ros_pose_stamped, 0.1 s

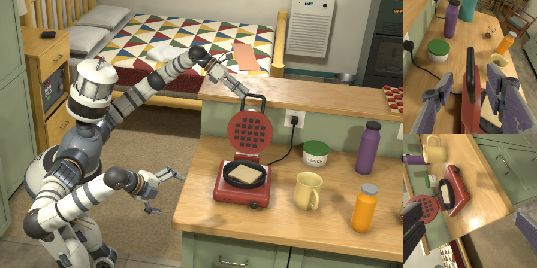R 436 -294 1097, 57 58 -57, -40 -41 -82, 120. L 605 241 1236, 84 -17 -52, 0 -95 31, 47. Camera 703 -1593 2079, -12 86 -50, 99 16 5
right_pose: {position: {x: 0.4361, y: -0.2941, z: 1.0972}, orientation: {x: -0.822, y: 0.334, z: -0.176, w: 0.427}}
right_gripper: {position: 0.1200}
left_pose: {position: {x: 0.6048, y: 0.2415, z: 1.2358}, orientation: {x: 0.869, y: 0.075, z: 0.469, w: 0.139}}
left_gripper: {position: 0.0474}

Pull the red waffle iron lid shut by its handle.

right_pose: {position: {x: 0.4359, y: -0.2942, z: 1.0974}, orientation: {x: -0.821, y: 0.334, z: -0.176, w: 0.428}}
left_pose: {position: {x: 0.6237, y: 0.2379, z: 1.2250}, orientation: {x: 0.868, y: 0.075, z: 0.471, w: 0.139}}
left_gripper: {position: 0.0356}
